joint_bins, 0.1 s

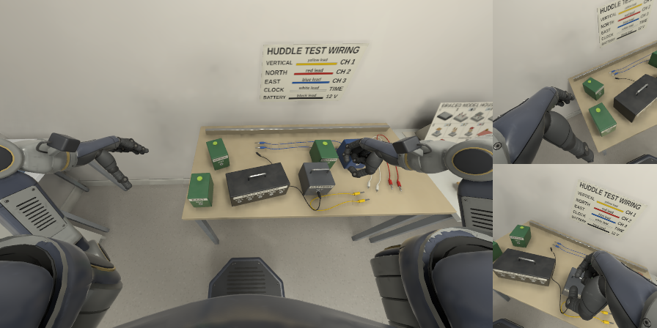R joints 96 59 -62 124 81 -87 24, 366 -304 372, 1 34 -94, 100 0 1, 8, tips 17 31 106, 18 64 108, 7 43 74, -10 41 66, -21 39 59. L joints 69 43 -27 122 67 -115 17, 366 297 393, 1 -33 -94, -100 1 -1, 96, tips 15 12 123, 21 -106 124, 4 -106 125, -13 -107 122, -28 -104 102. Torso joints 734. Base. Camera 96 -10 766, 59 -1 -81, -2 -100 -1

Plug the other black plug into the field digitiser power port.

131 127 129 128 130 127 125 20 128 128 128 128 128 128 128 128 128 128 128 128 128 128 128 128 128 128 131 129 127 131 255 128 128 128 128 128 128 128 128 128 128 128 128 128 128 128 128 142 141 128
